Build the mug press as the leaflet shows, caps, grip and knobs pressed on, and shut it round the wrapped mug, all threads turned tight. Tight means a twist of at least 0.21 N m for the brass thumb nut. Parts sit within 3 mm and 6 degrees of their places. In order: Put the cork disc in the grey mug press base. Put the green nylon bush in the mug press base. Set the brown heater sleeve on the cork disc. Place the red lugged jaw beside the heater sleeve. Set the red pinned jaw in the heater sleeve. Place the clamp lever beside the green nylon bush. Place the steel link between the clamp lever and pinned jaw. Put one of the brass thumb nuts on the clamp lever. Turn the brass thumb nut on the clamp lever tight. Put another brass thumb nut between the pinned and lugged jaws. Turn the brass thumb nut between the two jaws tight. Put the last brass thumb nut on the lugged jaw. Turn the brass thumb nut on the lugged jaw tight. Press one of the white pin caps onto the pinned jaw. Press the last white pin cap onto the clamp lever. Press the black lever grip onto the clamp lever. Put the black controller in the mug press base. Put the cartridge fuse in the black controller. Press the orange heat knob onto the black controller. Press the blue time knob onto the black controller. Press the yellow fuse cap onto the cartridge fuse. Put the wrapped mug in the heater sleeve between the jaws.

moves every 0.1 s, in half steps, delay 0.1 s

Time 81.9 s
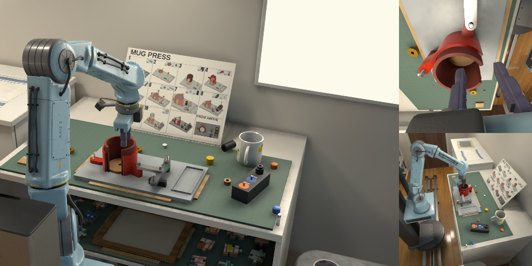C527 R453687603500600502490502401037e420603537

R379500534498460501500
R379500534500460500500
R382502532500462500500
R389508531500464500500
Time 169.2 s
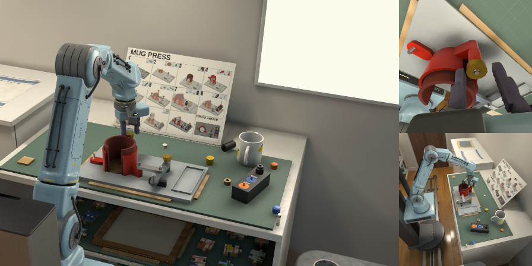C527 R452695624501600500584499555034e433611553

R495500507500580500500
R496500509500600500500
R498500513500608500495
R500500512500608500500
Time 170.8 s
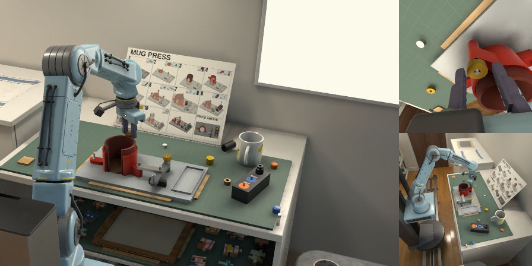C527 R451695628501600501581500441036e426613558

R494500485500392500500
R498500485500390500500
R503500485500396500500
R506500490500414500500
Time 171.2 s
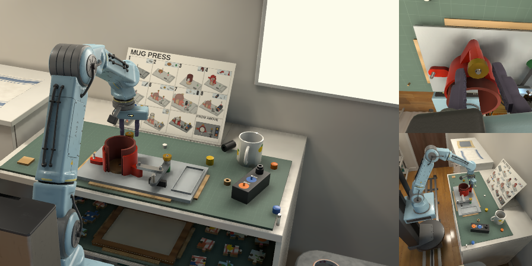C527 R450695625501600501600499509036e430612554

R505500493500434500500e508498493
R505500497500464500500
R503500501500492500487
R502500503500524500500
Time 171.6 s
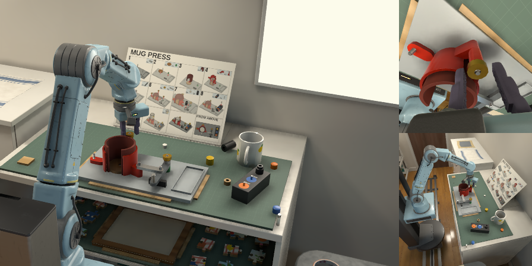C527 R451695624501600501583498555036e432611553

R498500505500552500500
R496500509500578500500
R494500510500598500500
R498500513500608500500
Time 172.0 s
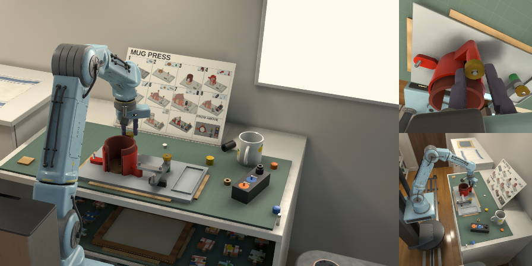C527 R451695625501600501599499514026e429612555

R500500512501608502495
R504500511501610502500
R506498510500606500500
R507498508500590500500
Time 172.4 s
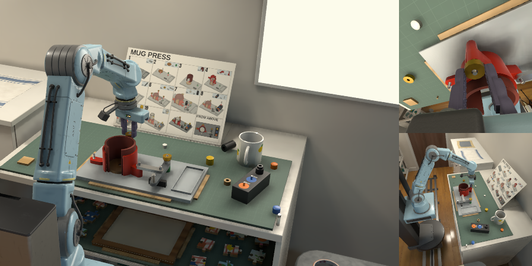C527 R452696627501600501584500446026e425614558

R505498504500566500500
R504498503500536500500
R500498500500508500510
R496498500500476500500
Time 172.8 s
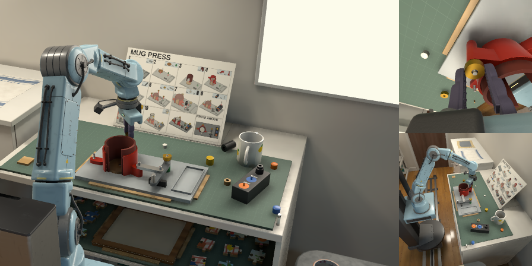C527 R453696629501600501547500412025e422615560

R493500499500448500500
R491502496500422500500
R490500490500402500500
R492500486500392500500
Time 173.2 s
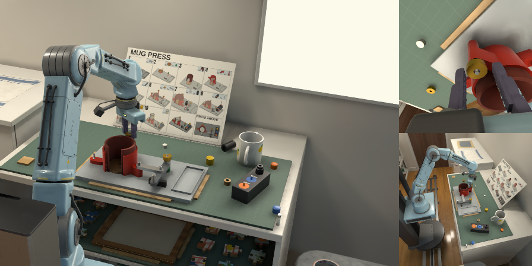C527 R451696628501600501574500433036e425614558

R497500486500392500500
R498500485500390500500
R501500486500396500500
R505500488500412500500e513494490
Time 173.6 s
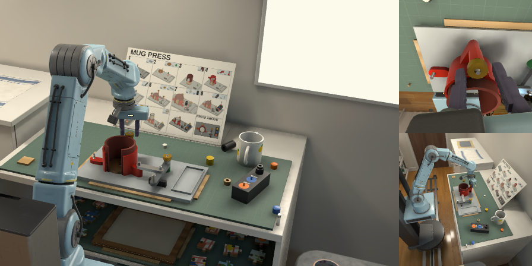C527 R450695625501600501600499508036e430612554

R507500492500434500500
R503500498500464500500
R505500502500492500487
R500500504500524500500
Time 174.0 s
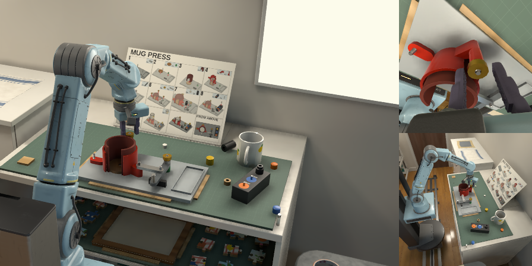C527 R451695624501600501583499555035e432611553

R498500505500552500500
R495500507498580501500
R496500509500600500500
R497500511500608500495
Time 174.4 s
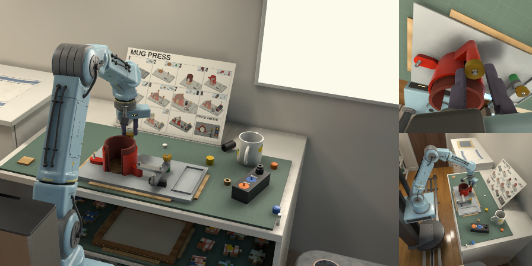C527 R451695625501600500597499523026e431612554

R501500511500604500500
R500500500500490500500
R501500493500446500490
R500500496500470500490
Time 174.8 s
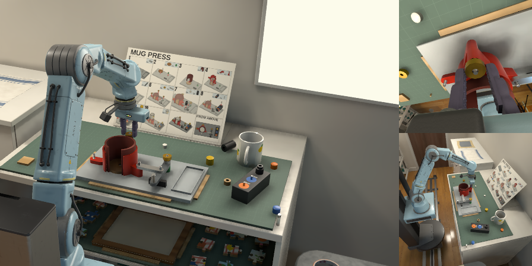C527 R451695626501600501597499475028e427613556

hold
R500500500500500500500
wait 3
R501500502500506500500
R503500505500514500500
